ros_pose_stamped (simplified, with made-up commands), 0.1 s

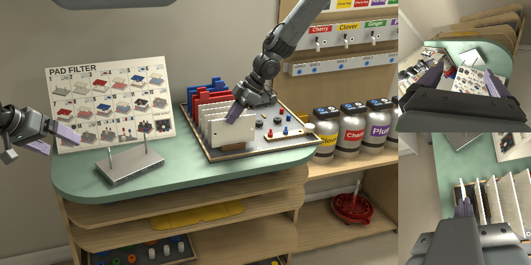R 126 -299 131, -7 55 -83, 99 15 1, 3. L -138 176 244, 41 -54 -73, 35 84 -43, 94. Base. Camera -954 -77 735, 85 -9 -51, -12 -99 -1
right_pose: {position: {x: 0.1259, y: -0.2995, z: 0.1315}, orientation: {x: -0.621, y: -0.728, z: -0.194, w: 0.216}}
right_gripper: {position: 0.0025}
left_pose: {position: {x: -0.1384, y: 0.1756, z: 0.2435}, orientation: {x: 0.115, y: 0.923, z: -0.263, w: 0.255}}
left_gripper: {position: 0.0940}
base: {forward: 0.0000, left: 0.0000, turn_left: 0.000}

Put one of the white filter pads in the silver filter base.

right_pose: {position: {x: 0.1148, y: -0.3011, z: 0.1741}, orientation: {x: -0.608, y: -0.736, z: -0.234, w: 0.184}}
right_gripper: {position: 0.0000}
left_pose: {position: {x: -0.1385, y: 0.1752, z: 0.2436}, orientation: {x: 0.115, y: 0.923, z: -0.263, w: 0.255}}
base: {forward: -0.0001, left: 0.0001, turn_left: 0.000}
